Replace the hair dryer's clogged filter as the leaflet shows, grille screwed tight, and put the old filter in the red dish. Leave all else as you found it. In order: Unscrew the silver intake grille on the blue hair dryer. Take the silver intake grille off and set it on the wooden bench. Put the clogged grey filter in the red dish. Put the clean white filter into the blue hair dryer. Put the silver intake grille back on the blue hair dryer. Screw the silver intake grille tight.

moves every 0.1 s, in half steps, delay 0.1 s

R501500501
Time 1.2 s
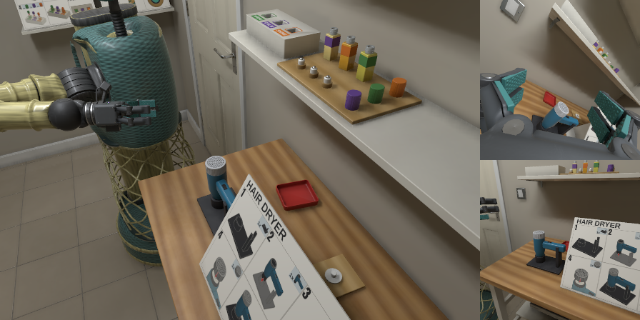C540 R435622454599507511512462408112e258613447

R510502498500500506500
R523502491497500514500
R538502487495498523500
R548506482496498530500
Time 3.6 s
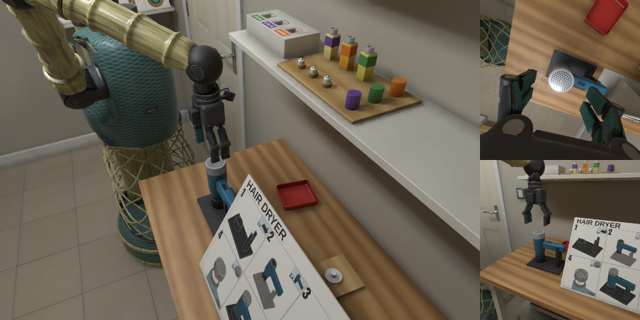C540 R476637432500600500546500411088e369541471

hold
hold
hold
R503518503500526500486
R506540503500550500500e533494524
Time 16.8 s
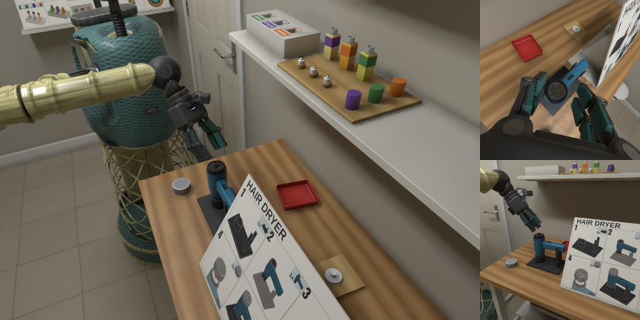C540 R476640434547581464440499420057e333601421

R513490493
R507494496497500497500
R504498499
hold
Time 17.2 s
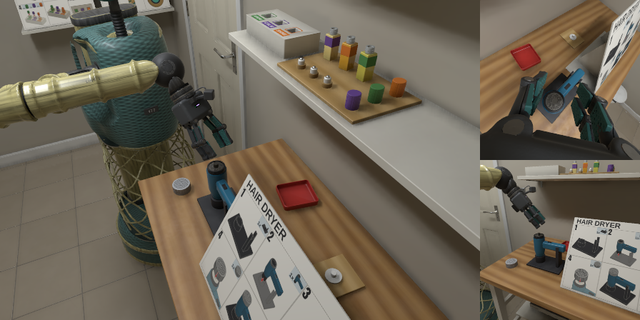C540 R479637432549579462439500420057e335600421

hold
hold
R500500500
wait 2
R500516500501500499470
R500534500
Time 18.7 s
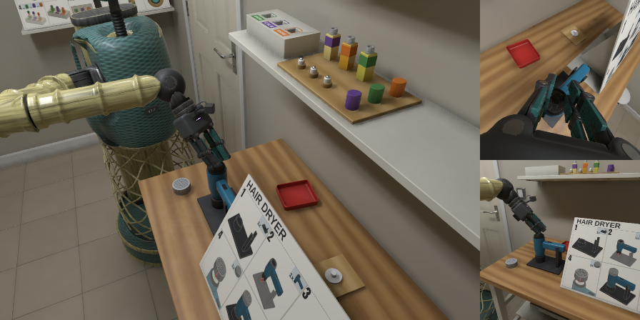C540 R479647431550578462439500420027e334604420

hold
hold
hold
hold
R500490500
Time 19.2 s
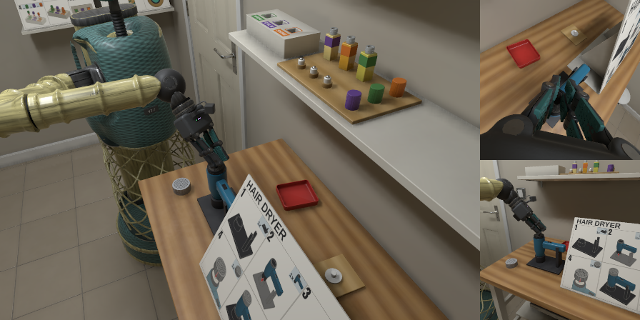C540 R479647431550578462439500420013e334604420

R501482501
R518480504
R538482507e540490502
R564488506499498501500e562494502
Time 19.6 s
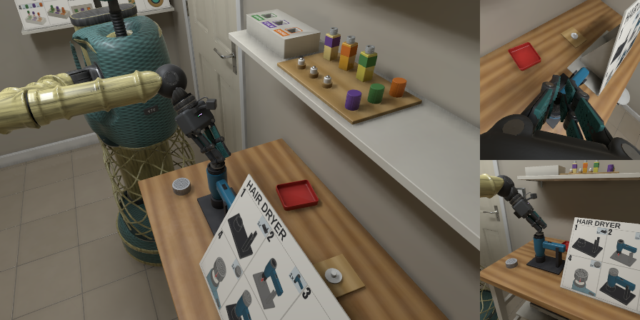C540 R481643431550578462440500420013e336603420

R582498507e579494505
R595508511500496500500e589500506
R602520513500496497500e593508507
R596536510500496497500e588516507
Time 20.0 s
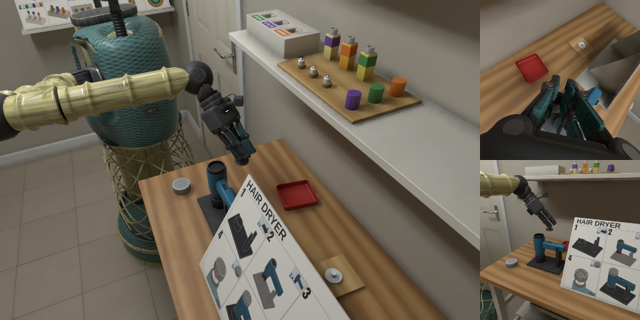C540 R500643433550578463441500419013e353602421

R589550509499494499500e581526506
R581562509499494499500e574534505
R578572509500494497500e568540505
R576574507500494497500e568542507
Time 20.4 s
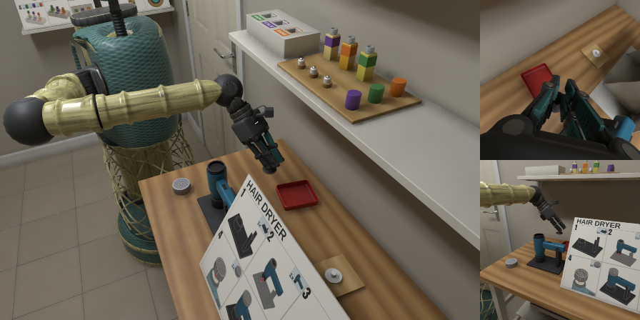C540 R519655435552578465444500417013e371606423

R574572507499494499500e568542510
R564560509e561536512
R552548509499498499500e548530511
R537532505499498499500
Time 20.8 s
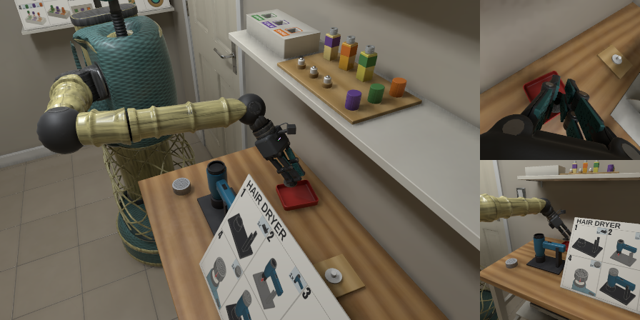C540 R534670437553578467447500415013e386615425

R523522503
R513510501
R507506501
hold
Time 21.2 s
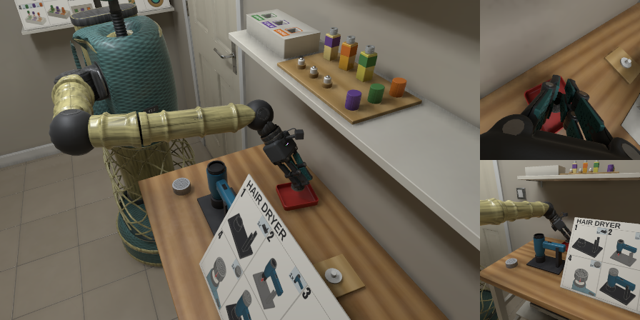C540 R539674437554578467448500415013e392618427

R500500500500498500500
hold
R500500500
hold
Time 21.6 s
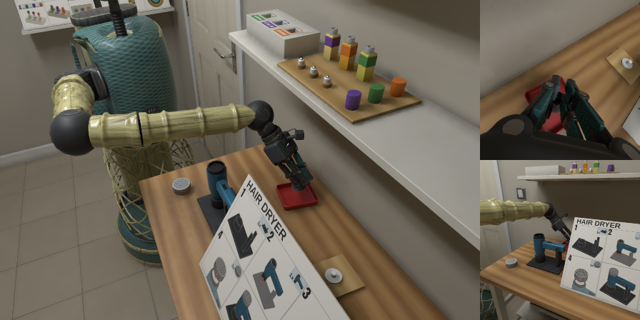C540 R540674437554578467449500414013e392618427

hold
R499514499
R497530497e497520494
R497538497e500526494
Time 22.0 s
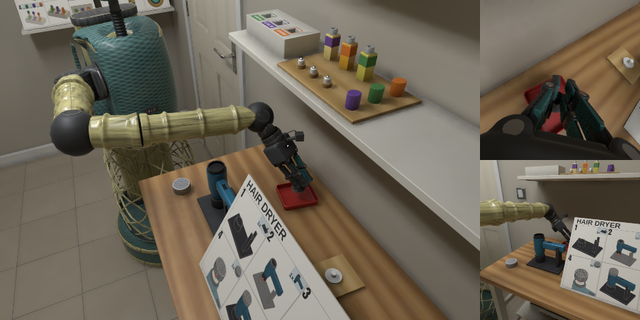C540 R539676437554578467449500414013e392618427

R499538499e501522496
R500528500
R501518501500500500515
hold
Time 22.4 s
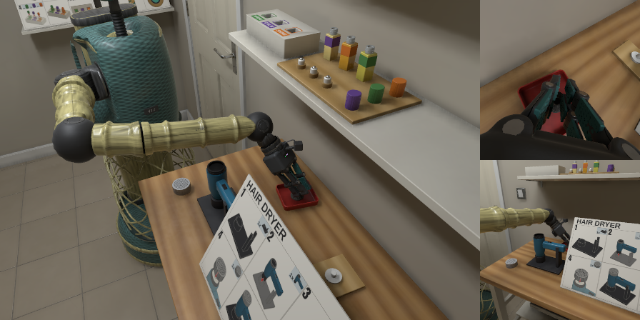C540 R539683436554578467449500414013e392623426

hold
hold
hold
hold
R499490499501500501500
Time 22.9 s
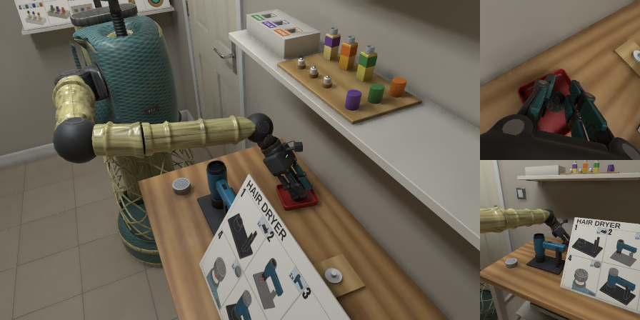C540 R539684436554578467448500414028e393623426

R500478494501502501500
R505472474501504504500e504490504
R511474455503504506500e507496504
R515478430503508506500e511498505
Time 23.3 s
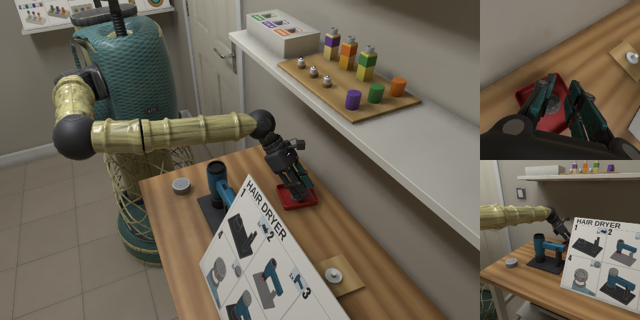C540 R540680433551579467447500415028e393622426

R516478415503510508530e519498510
R520480408504514510500e530502515
R521482404503518508500e540504519
R523486399502528507500e553498529
